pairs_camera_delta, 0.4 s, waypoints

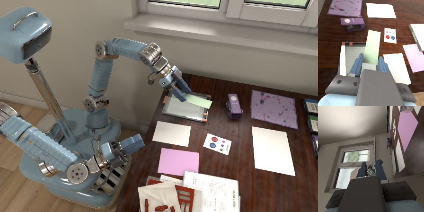R -69 123 747, 89 -44 11, 20 60 77, 26. L 111 -48 907, 65 69 30, -44 67 -59, 45. Camera 1480, 0 -68 -73

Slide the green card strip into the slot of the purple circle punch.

R: position x=+0 y=+0 z=+0 | L: position x=+119 y=-46 z=+108 rotation rx=-1.8 ry=-18.2 rz=-17.4 grip=-1
